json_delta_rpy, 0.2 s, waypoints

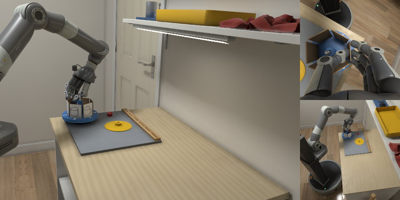R 562 -85 118, -39 32 -86, 42 90 15, 0, tips 0 -13 176, 30 9 178, 0 10 178, -30 9 178. Base. Camera -643 -797 541, 93 24 -29, 26 -96 5

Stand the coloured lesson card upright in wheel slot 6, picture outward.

{"arm": {"position": {"x": 1.6, "y": 1.9, "z": -3.4}, "rotation": {"roll": -3.0, "pitch": 1.9, "yaw": 6.5}, "thumb": {"thumb_x": 0.0, "thumb_y": 4.2, "thumb_z": -1.2}, "index": {"index_x": 0.0, "index_y": -3.5, "index_z": -1.6}, "middle": {"middle_x": 0.0, "middle_y": -2.2, "middle_z": -0.9}, "ring": {"ring_x": 0.0, "ring_y": -3.4, "ring_z": -1.3}}}
